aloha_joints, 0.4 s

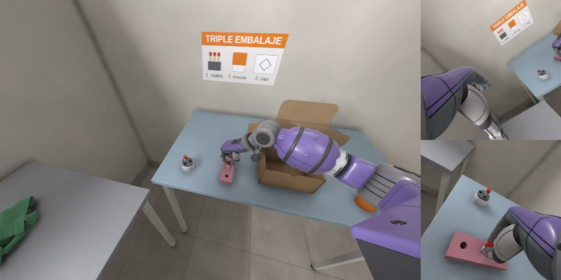R joints 51 56 -42 106 66 -56 -7, 478 -210 57, 0 0 -100, 74 67 0, 2, tips 15 35 124, 16 60 125, 7 44 66, -10 41 58. L joints 71 111 -40 121 123 -45 -19, 389 347 353, 22 -12 -97, -84 48 -26, 96, tips 15 12 123, 21 -106 124, 4 -106 125, -13 -107 122. Torso joints 483. Base. Camera 139 -24 530, 71 -22 -67, -29 -96 0
[1.245, 1.941, -0.691, 2.117, 2.143, -0.787, -0.323, 1.00, 0.015, 0.012, 0.123, 0.021, -0.106, 0.124, 0.004, -0.106, 0.125, -0.013, -0.107, 0.122, 0.890, 0.982, -0.741, 1.855, 1.146, -0.978, -0.126, 0.02, 0.015, 0.035, 0.124, 0.016, 0.060, 0.125, 0.007, 0.044, 0.066, -0.010, 0.041, 0.058, 0.483, 0.000, 0.000, 0.000]

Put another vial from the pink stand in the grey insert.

[1.244, 1.939, -0.691, 2.115, 2.143, -0.788, -0.324, 1.00, 0.015, 0.012, 0.123, 0.021, -0.106, 0.124, 0.004, -0.106, 0.125, -0.013, -0.107, 0.122, 0.992, 0.934, -0.740, 1.887, 1.159, -1.095, -0.091, 0.00, 0.016, 0.045, 0.120, 0.017, 0.050, 0.121, 0.007, 0.045, 0.063, -0.010, 0.042, 0.056, 0.483, 0.000, 0.000, 0.000]
